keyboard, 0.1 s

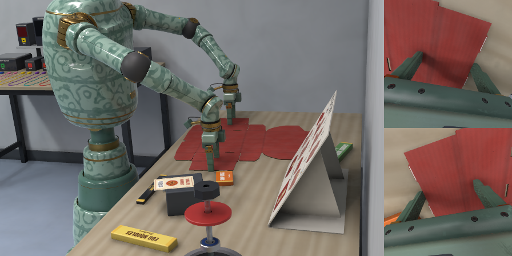R 29 670 1661, 2 100 7, 22 -7 97, 97. L 125 671 2134, -1 100 -6, 20 6 98, 97. Base. Camera 686, -2 31 95, 100 7 0

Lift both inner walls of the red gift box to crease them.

R> r5 w1 x1 L> r5 s1 x1
